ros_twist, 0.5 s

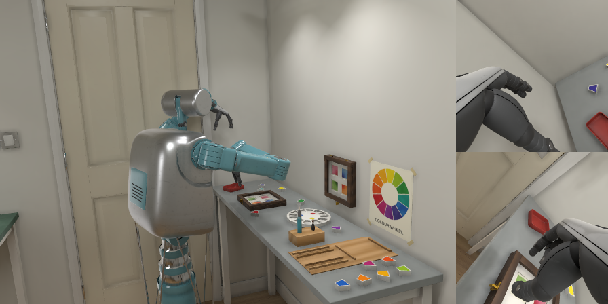R 423 78 122, 13 -4 -99, 37 93 1, 32, tips 15 15 124, 15 79 125, 6 44 74. L 550 380 373, 0 0 -100, -100 0 0, 96, tips 15 12 123, 21 -106 124, 4 -106 125. Base. Camera -629 -1401 622, 55 81 -18, 82 -57 -5

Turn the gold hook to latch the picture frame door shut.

finished: true
